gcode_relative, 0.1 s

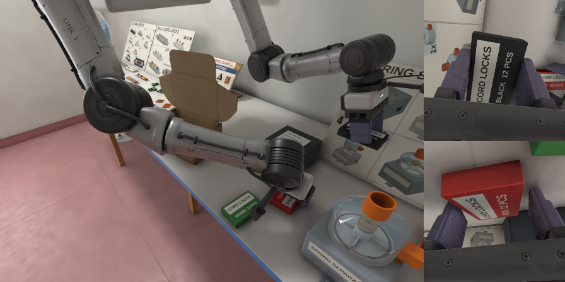R 494 55 22, -10 50 -86, -98 -19 0, 76. L 558 223 153, 32 1 -95, 3 -100 0, 54. Base. Camera 682 -315 446, -66 48 -58, 61 79 -5

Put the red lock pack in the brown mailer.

T1 G91 G1 X0.4 Y-0.1 Z-0.2
T2 G91 G1 X0.0 Y0.0 Z0.0 A0.0 B0.0 C0.0 S42.0
